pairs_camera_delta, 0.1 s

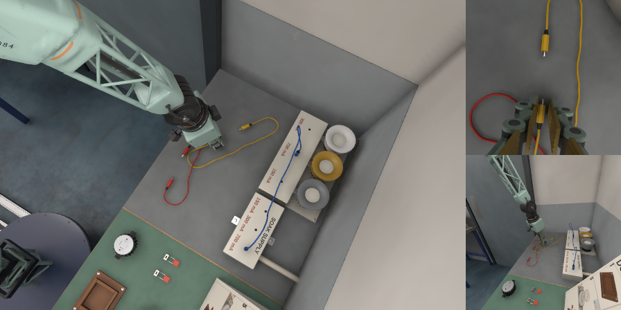R -53 -50 1013, 21 21 95, 41 87 -28, 18. Base. Camera 969, 4 -33 -94

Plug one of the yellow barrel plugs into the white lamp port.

position x=-1 y=+0 z=+1 rotation rx=+0.0 ry=-0.1 rz=+0.0 grip=-9 | base forward=+0 left=+0 turn_left=+0.0
